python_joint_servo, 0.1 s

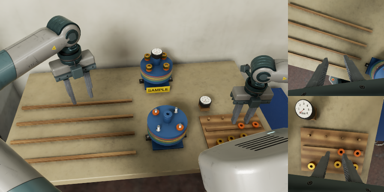R joints 104 57 -105 124 -85 83 -107, 496 -290 915, 0 1 -100, -14 -99 -1, 39. L joints 115 49 -100 101 -72 95 -107, 585 296 1063, 0 0 -100, 36 -93 0, 50. Torso joints 641. Camera -33 176 1688, 68 -11 -73, -17 -99 -1
right.servo_j([1.823, 0.996, -1.835, 2.161, -1.483, 1.448, -1.862])
right.gripper.move(0.039)
left.servo_j([2.007, 0.851, -1.745, 1.768, -1.261, 1.666, -1.871])
left.gripper.move(0.050)
torso.move(0.641)

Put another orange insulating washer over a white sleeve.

right.servo_j([1.792, 1.034, -1.852, 2.149, -1.526, 1.434, -1.897])
